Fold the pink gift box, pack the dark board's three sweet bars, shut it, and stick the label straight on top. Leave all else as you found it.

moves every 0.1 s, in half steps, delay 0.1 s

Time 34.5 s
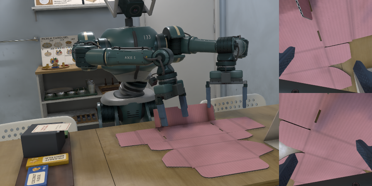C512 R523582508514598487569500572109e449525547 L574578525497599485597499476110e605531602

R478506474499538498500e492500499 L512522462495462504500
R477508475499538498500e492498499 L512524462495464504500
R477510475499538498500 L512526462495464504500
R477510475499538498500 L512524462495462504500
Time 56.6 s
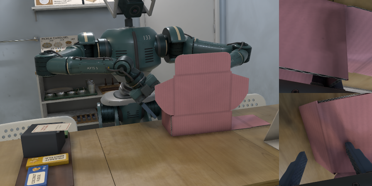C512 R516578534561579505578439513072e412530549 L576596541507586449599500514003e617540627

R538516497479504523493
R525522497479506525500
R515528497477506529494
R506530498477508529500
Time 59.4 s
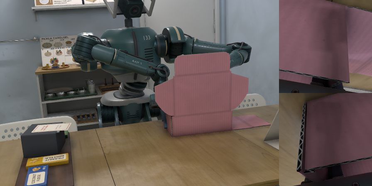C512 R520595533507586450599500513010e449518548 L576597541508586450599499514003e617540627

R503536498
R503540498
hold
R503542498
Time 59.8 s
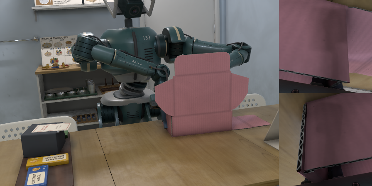C512 R520596533507587451599500513010e449519548 L576597541508586450599499514003e617540627

hold
R502538496497500500510
R502534496497500500503
R502532496
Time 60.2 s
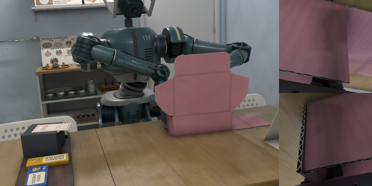C512 R520596533507587452599499514015e449519548 L576597541508586450599499514003e617540627

R501534494494502502497
R501536494
hold
R499538496495502504497
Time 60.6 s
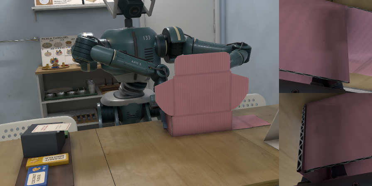C512 R520596533508588453599498514017e448519548 L576597541508586450599499514003e617540627

hold
hold
hold
hold
R498512491 L498508504501502502523
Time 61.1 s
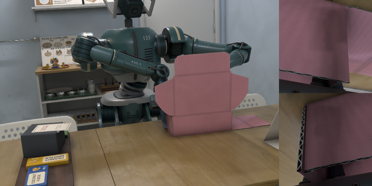C512 R520596534508588453599498514014e448519548 L576597541508586450599499514003e617540627

R500492490 L499492508
R500488490 L498460524e509474518
R499492496493502500486 L496430538
L494420546
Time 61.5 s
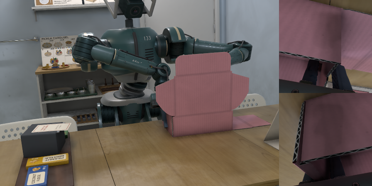C512 R521594532507587452599500513014e448518548 L576591544507586450599500513026e618538629

L495428544
L496456525
R495502496 L502484509502500503500
R472502486500498500500 L513488501508502514500
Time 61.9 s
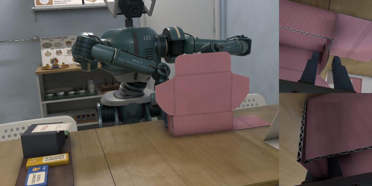C512 R520594532507587450599500513009e449518548 L574578552507586450599500513026e620533635

R447500472e448488493 L525476497512504526500
R435498466498498501500e436486495 L523472483514504532500
R435498466500496500500e433490497 L518478470512506533500
R434500467e430494499 L509490458512506533500
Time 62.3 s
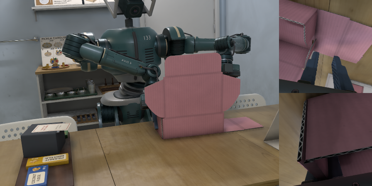C512 R511594527507586450599500514009e439516547 L578574550491590457598515512026e621531639

R435498466500498500500e435492503 L500500456512504533474
R436498467500498500500e438494506 L490512460512504533500
R435498466500498500500e430494509 L484522465513506535500
R434500467500498500500e434498511 L479530471512506533500
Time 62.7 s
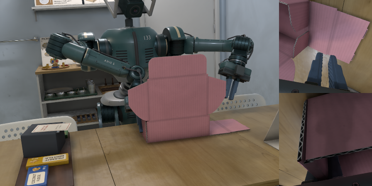C512 R497593520508587451599501517009e424514547 L579574541467588465591539511013e620532631

R435498466500498500500e436496515 L476534478512504533500
R435498466499498498500e439494518 L477536482512504533500
R435498466499498498500 L475536483512504533500
R435498466500496500500 L474536485512506533500
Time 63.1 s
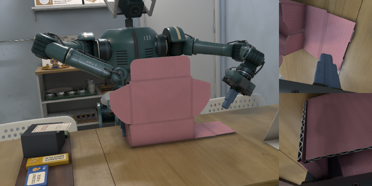C512 R481593512509587451598500519009e410513550 L573582536441577476577563512000e617538624

R440498469 L477534485512506531500
R463498480 L486522491509502518500
L495508496502500506500
R500500500
